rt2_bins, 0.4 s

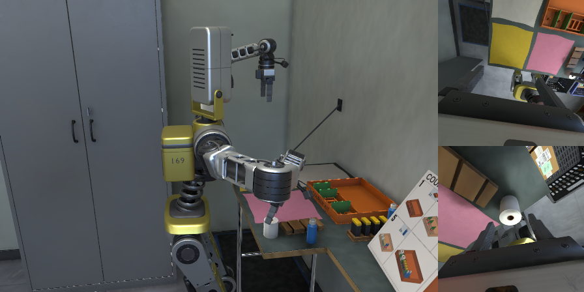R 237 -210 78, -27 15 -95, -47 -88 -1, 71. L 310 258 388, 0 0 -100, 0 -100 0, 110. Base. Camera -30 -1273 674, 8 95 -31, 100 -9 -1

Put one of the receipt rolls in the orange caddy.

0 129 128 111 128 128 130 105 128 128 128 128 128 128 0 128 128 128
